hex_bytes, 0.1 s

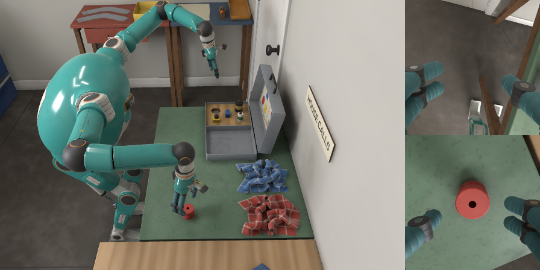R -74 942 731, 0 100 1, -50 0 -87, 65, tips 0 -41 146, 12 41 147, -12 41 147. L 44 887 1504, 20 98 4, 19 0 -98, 60, tips 0 39 145, 12 -38 147, -12 -38 147. Base. Camera 1014, -1 66 75, 100 2 0

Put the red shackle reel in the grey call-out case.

8008008008008008007B3800800800800800800800800800800800800800800800863800800800800800800800800800800800800
